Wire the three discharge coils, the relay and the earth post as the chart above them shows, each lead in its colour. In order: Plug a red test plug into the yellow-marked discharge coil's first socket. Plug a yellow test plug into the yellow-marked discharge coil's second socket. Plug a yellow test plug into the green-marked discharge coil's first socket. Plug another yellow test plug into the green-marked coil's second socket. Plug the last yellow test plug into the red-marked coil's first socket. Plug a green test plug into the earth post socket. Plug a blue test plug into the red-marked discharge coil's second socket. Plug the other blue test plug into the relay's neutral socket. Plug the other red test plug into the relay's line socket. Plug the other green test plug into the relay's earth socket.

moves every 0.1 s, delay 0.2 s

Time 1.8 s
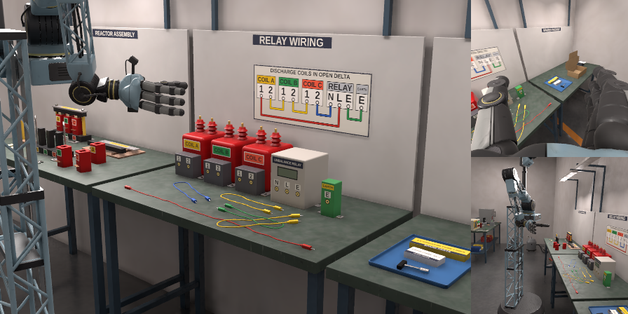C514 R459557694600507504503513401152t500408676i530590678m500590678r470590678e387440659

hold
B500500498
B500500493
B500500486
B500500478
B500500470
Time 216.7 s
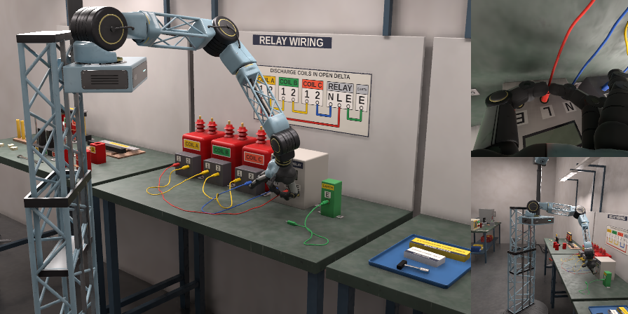C514 R542673807497587549419469550000t500486659i530613666m500508660r470614666e485521814

Rt500491500i500509493m500512500r500515487
R500500500t500491501m500513501r500514488
Rt500493500
R501497499t500497499m500503500r500508493
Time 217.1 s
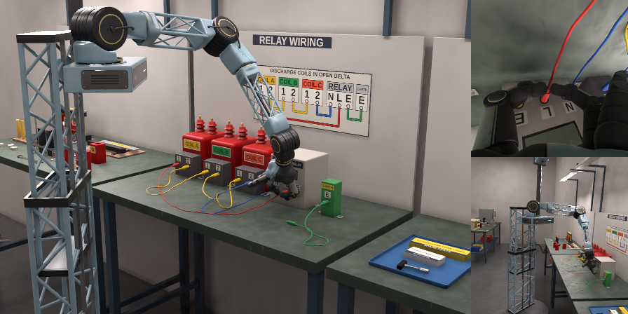C514 R542673807497587549419469550012t500481658i530621661m500516660r470617664e485521814

R500493496500499499500r500505496
R498488493r500504496
R498482487500496499500r500501499
R499478481499493499500
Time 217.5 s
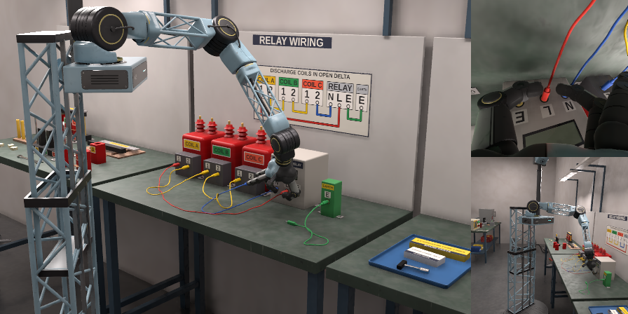C514 R542671806498587549419470550021t500476657i530624658m500521660r470624657e485519814

R502476474498487498500
R504477469498481497500e505496495
R508482466498476496500
R510490465497473496500
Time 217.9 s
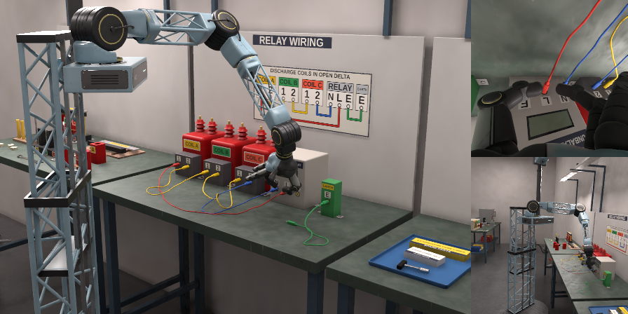C514 R542662798494588547412473539022t500476657i530624658m500521660r470625656e487514813

R512495464498472495500
R512498464498472495500
R512500463499472494500
R512501465500472494500e509516486
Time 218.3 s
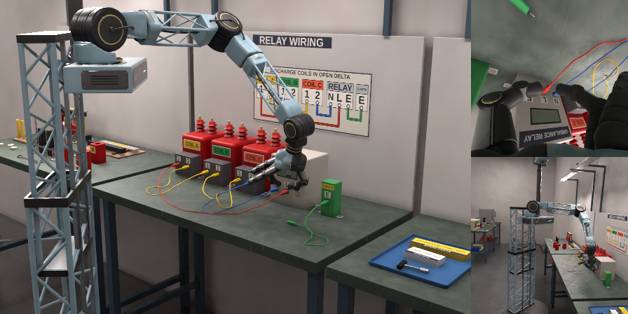C514 R546658783483590540402480504022t500476657i530624658m500521660r470625657e491518808

R512503464500472494500e509519485
R512506465500473494500
R511511467501475495500
R510515471501477496500
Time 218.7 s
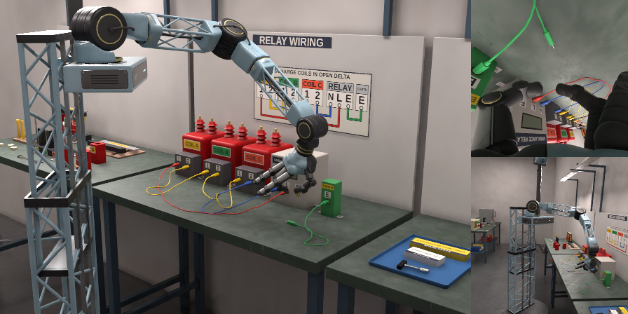C514 R551659768476592531407488464022t500476657i530624658m500521660r470625657e495525802

R508518476501482496500
R506517484501488497500
R503513491500494498500
R501509497500497499500
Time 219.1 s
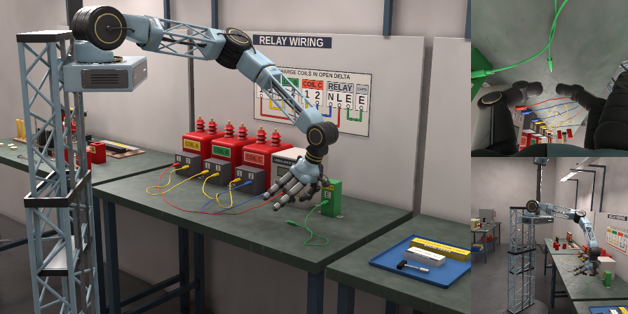C514 R554664758473593526421493440022t500476657i530624658m500521660r470625657e498531796

R500505499
hold
hold
hold
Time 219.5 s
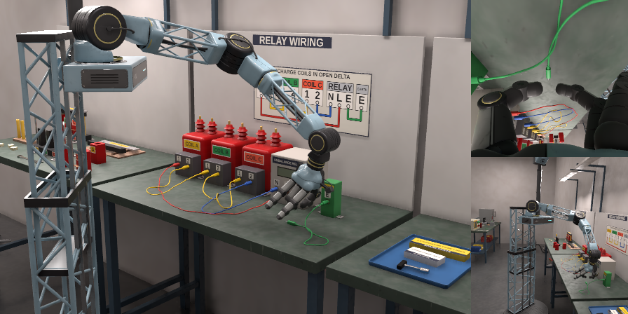C514 R555669756472593524425495435022t500476657i530624658m500521660r470625657e499535793

R498504502500499500500
R496511504500496500500
R493521507500493500500
R492528509500492500500
R492530507499493500500
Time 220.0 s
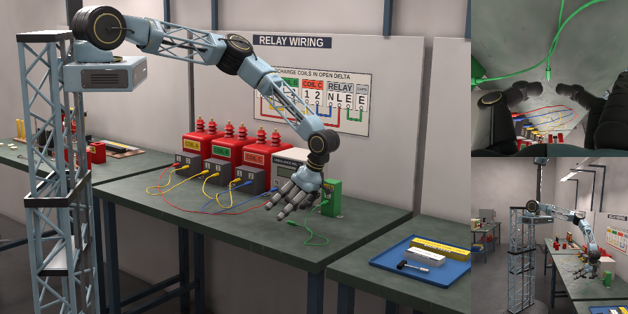C514 R554671757472593523427495432022t500476657i530624658m500521660r470625657e498538793

R495527506499496500500
R497520503500498500500
R498514501
R500508500
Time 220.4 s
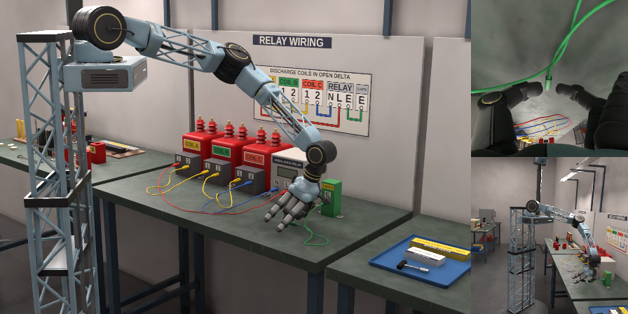C514 R551683760469593520433494426022t500476657i530624658m500521660r470625657e496546792

R500505500
Rt500500501i500498501
Ri500498501
Rt500499502i500497502
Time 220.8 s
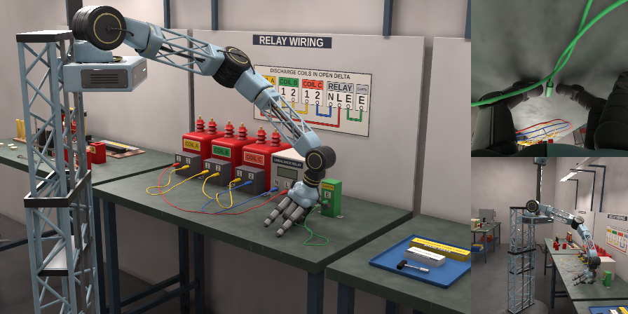C514 R551685760469593520433494426021t500477656i530625657m500521660r470625657e496547791

Ri500496503
R500502499t500499503
R500498499i500504496
R500493499i500505495
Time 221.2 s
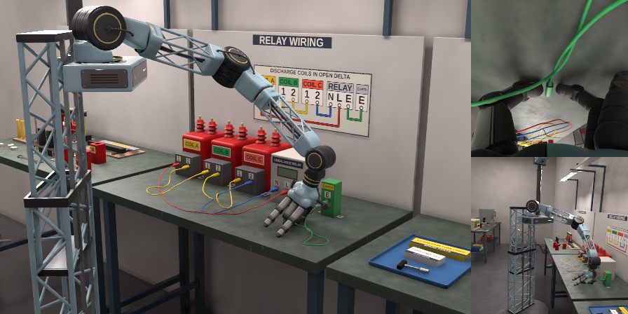C514 R551685760469593520433494426021t500477657i530621660m500521660r470625657e496547792

R502482498i500506493
R505472496500500500500t500500499i500504496
R508467493i500503497
R509470492
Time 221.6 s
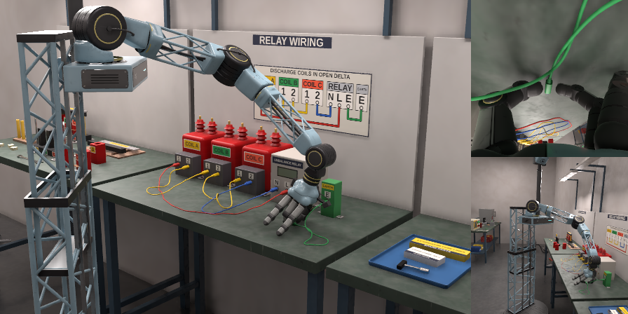C514 R552680759470593520433494426022t500476659i530621660m500521660r470625657e497542793

R508477492i500503498
R506485494
Ri500505496
Ri500504497
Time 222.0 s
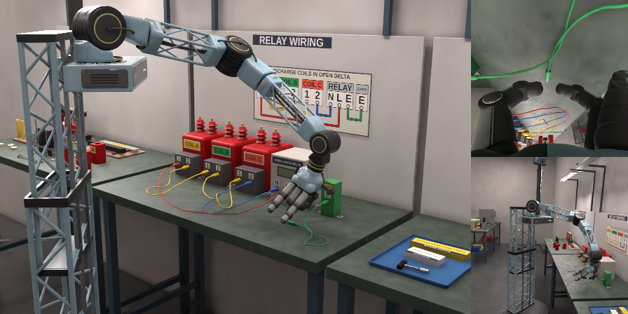C514 R555670756470593520433494426022t500476658i530620661m500521660r470625657e498536793

R500500500
hold
R500500500
R498505502
